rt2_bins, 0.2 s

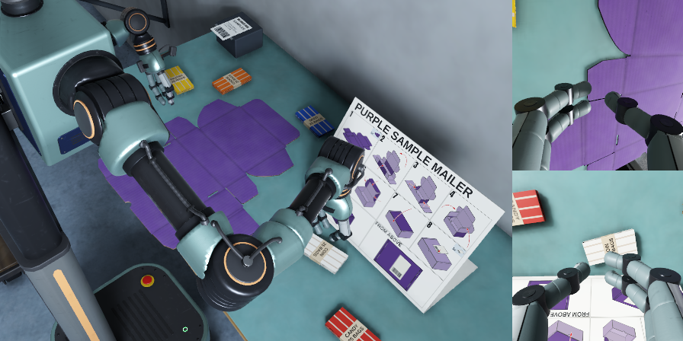R 381 -457 155, 0 0 -100, 0 100 0, 15, tips 0 -17 145, 12 15 147, -12 15 147. L 388 198 70, 2 -45 -89, -2 -89 45, 14, tips 0 16 145, 12 -15 146, -12 -15 146. Base. Camera -157 -873 1150, 41 50 -77, 77 -63 0

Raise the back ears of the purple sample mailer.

0 129 127 127 128 128 128 225 128 128 128 128 128 128 128 128 128 129 127 128 128 128 128 226 128 128 128 128 128 128 128 128 128 128 128 128
